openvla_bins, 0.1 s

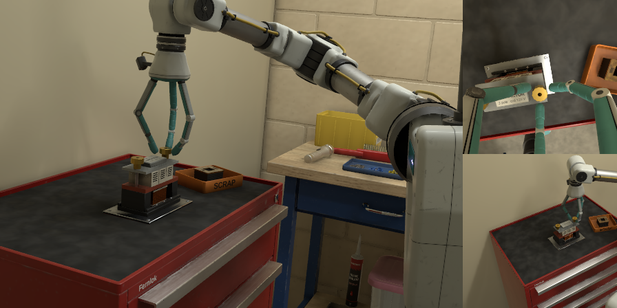R -138 -13 1230, -7 97 23, 91 -3 41, 33, tips 0 -23 200, 20 12 199, -20 12 199. Base. Camera 392, 7 -97 -22

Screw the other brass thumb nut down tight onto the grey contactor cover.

128 128 128 128 128 128 48 128 128 128 128 128 128 128 128 128 128 128 128
